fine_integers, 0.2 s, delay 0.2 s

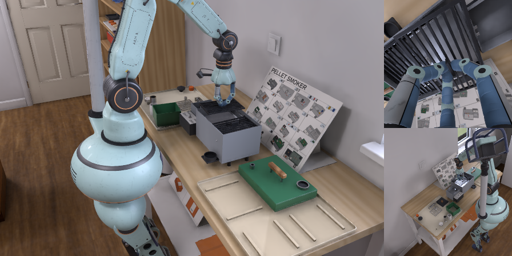R 380 -14 194, 0 0 -100, 87 49 0, 1, tips 0 -6 146, 10 7 146, -6 2 145. Base. Camera -236 -1088 786, 36 79 -50, 91 -41 -1
37988,-1360,19428,-15912,-27054,-61,62,0,-638,14562,1034,697,14627,-574,202,14486,0,0,0

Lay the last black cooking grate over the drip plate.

37683,-1700,18129,-14858,-27555,-525,2095,0,1436,13174,-1724,-997,12443,1924,-1070,12404,-14,9,0
